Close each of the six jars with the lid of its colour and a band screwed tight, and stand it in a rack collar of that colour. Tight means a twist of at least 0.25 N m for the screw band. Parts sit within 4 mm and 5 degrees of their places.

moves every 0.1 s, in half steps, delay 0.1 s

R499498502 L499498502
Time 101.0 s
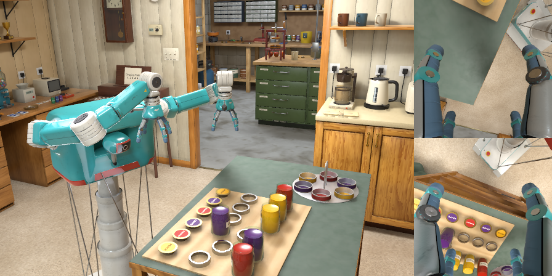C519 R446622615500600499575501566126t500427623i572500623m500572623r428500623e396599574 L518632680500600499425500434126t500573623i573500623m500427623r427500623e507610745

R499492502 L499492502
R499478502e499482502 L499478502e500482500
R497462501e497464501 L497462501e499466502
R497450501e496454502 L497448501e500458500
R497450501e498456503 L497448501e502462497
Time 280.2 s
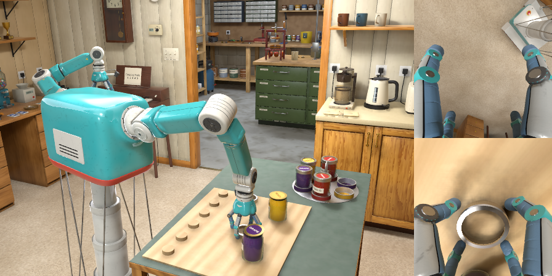C519 R529695560499600500584501446082t500452623i548500623m500548623r452500623e507578533 L360611756500600500577500436126t500573623i573500623m500427623r427500623e297587735

hold
hold
hold
R499476497
R499454497
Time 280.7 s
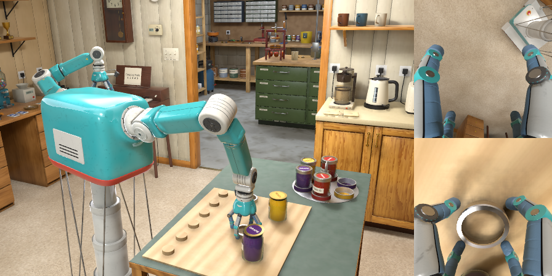C519 R529695560499600500584501446083t500452623i548500623m500548623r452500623e507578533 L360611756500600500577500436126t500573623i573500623m500427623r427500623e297587735

R499428495498500499500
R500412488498502499500
R501406478500508500500e446432490
R501410466500514500500e441438487
R505420452500520500500
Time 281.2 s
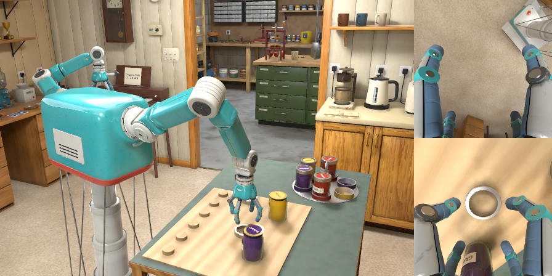C519 R529676557500600499583499444083t500452623i548500623m500548623r452500623e498563531 L360611756500600500577500436126t500573623i573500623m500427623r427500623e297587735

R506434441502526501500
R507454428502528501500
R509466415500528500500
R511474409500528500500
R511478412500528500500
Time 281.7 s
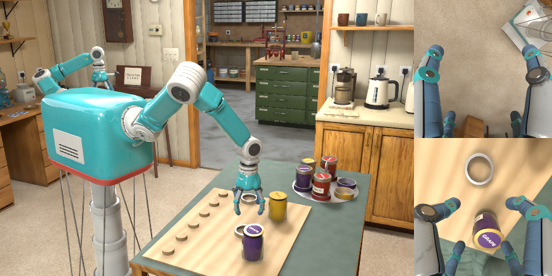C519 R531661540500600499568500426083t500452623i548500623m500548623r452500623e485553528 L360611756500600500577500436126t500573623i573500623m500427623r427500623e297587735

R508484431497524501500
R504488454497518501500
R501492478500510500500
hold
hold
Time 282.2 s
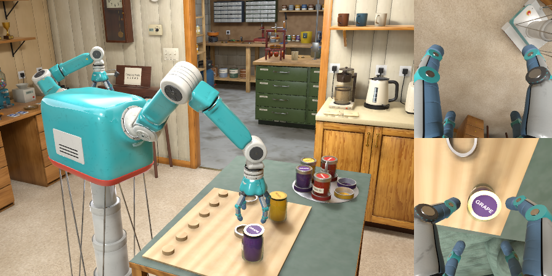C519 R532657525499600499552500415083t500452623i548500623m500548623r452500623e482553526 L360611756500600500577500436126t500573623i573500623m500427623r427500623e297587735

R501498498
hold
R500500500t500505500i496500500m500496500r504500500
R499508502500494500500t500512500i488500500m500488500r512500500
R501520503500490500500t500512500
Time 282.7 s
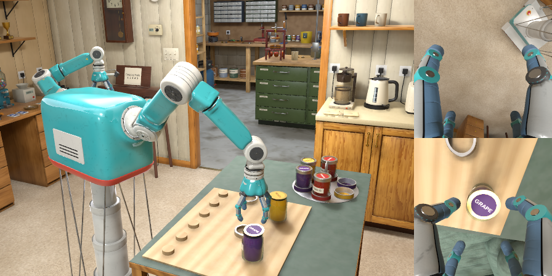C519 R533658524499600499553500415080t500454623i547500623m500547623r453500623e482553526 L360611756500600500577500436126t500573623i573500623m500427623r427500623e297587735

R504532505500484500500t500512500i488500500m500488500r512500500
R506538506500482500500t500502500i498500499m500498499r502500499
R502530504500484500500t500508498i487500497m500487497r513500497
R502520501500486500500t500503500i496500500m500496500r503500500
Rt500504501i496500501m500496501r504500501
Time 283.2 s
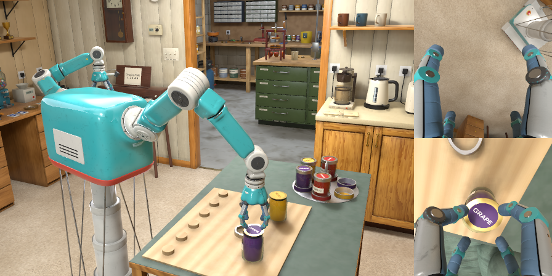C519 R533666525499600499563500422056t500466623i535500623m500535623r465500623e487557526 L360611756500600500577500436126t500573623i573500623m500427623r427500623e297587735

R500502500t500506499i492500498m500492498r508500498
R500504500t500516494i477500491m500477491r524500491
R500510500t500499500i500500501m500500501r500500501
R501510498t500495502i506500503m500506503r494500503
R500506500
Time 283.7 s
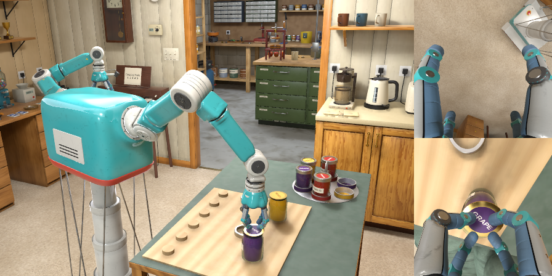C519 R533669526499600499566500425025t500479620i518500619m500518619r483500619e489559526 L360611756500600500577500436126t500573623i573500623m500427623r427500623e297587735

Rm500507501
Ri503500500r497500500
Ri503500500
hold
Ri502500500
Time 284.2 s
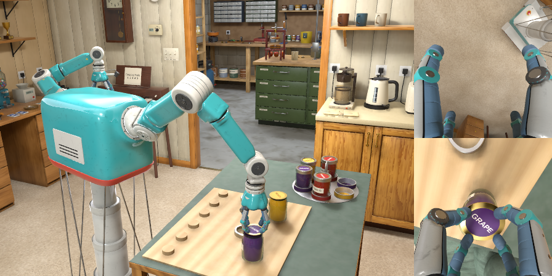C519 R533670526499600499566500425047t500470623i529500623m500530623r470500623e489559526 L360611756500600500577500436126t500573623i573500623m500427623r427500623e297587735

R498498499i502500500
hold
hold
R499500497
hold
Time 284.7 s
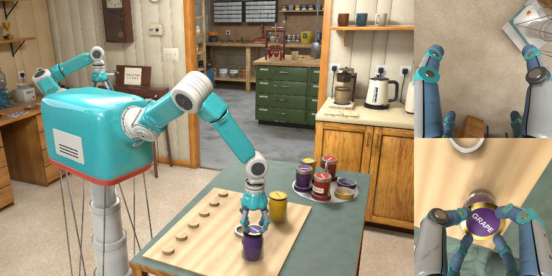C519 R533670525499600499566500425047t500470623i531500623m500530623r470500623e489559526 L360611756500600500577500436126t500573623i573500623m500427623r427500623e297587735

R500498500
hold
Ri500500501
R498500499
hold
